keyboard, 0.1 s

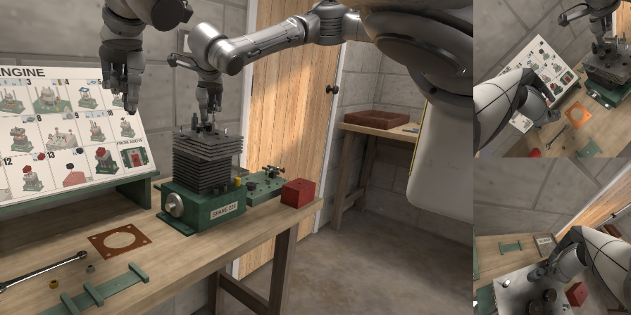R -79 166 873, 0 100 0, 6 0 100, 6, tips 16 33 134, 17 63 136, 6 47 80, -11 44 72. L -200 90 595, 0 100 0, 52 0 -85, 11, tips 15 -31 134, 17 -70 135, 7 -47 80, -11 -43 71. Base. Camera 422, 2 29 96, 100 -6 0

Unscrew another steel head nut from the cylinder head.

R> f1 q4 x2 thumb 0 2 0 index 1 -1 0 L> x1
